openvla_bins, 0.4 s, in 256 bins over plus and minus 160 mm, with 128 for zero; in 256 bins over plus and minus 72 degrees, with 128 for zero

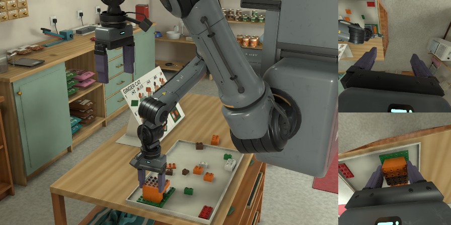R -61 256 1375, 0 92 38, -92 -15 37, 62. L -138 -103 1030, -1 92 38, -53 32 -78, 94. Base. Camera 831, 0 -92 -38

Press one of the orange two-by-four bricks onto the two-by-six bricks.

128 122 126 128 128 128 211 128 128 128 128 128 128 255 128 128 128
